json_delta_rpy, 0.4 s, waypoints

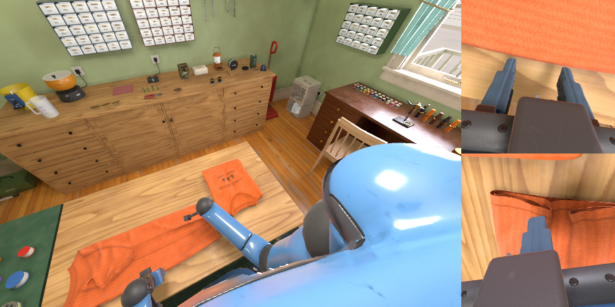R 457 -89 63, 30 -2 -95, -94 -15 -30, 0. L 305 206 64, 32 0 -95, 0 -100 0, 53. Base. Head -29 49. Camera 72 -36 935, 59 -32 -74, -48 -88 -1

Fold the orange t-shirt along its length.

{"right": {"position": {"x": 9.2, "y": 1.4, "z": 0.2}, "rotation": {"roll": -1.6, "pitch": 2.0, "yaw": 10.0}, "grip": 0.16}, "left": {"position": {"x": 5.5, "y": -36.2, "z": -0.3}, "rotation": {"roll": -0.4, "pitch": -2.1, "yaw": -0.8}}, "base": {"forward": 0.1, "left": -0.1, "turn_left": 0.0}}
